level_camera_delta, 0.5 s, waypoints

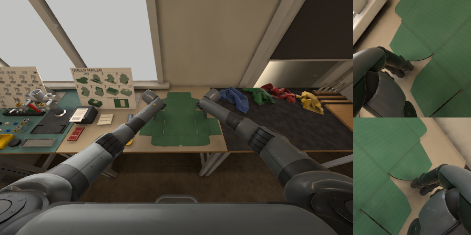R 201 661 575, 13 98 -16, -9 17 98, 96, tips 17 -13 122, 29 106 123, 6 107 125, -18 107 121. L -153 667 570, -13 98 -17, -8 -18 -98, 96, tips 17 13 122, 29 -106 123, 6 -107 125, -18 -107 121. Base. Head 0 52. Camera 1494, 0 79 62, 100 0 0

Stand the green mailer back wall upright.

R500502500t500500500i500500500m500500500r500500500 L500502500t500500500i500500500m500500500r500500500 B500500500 E500500
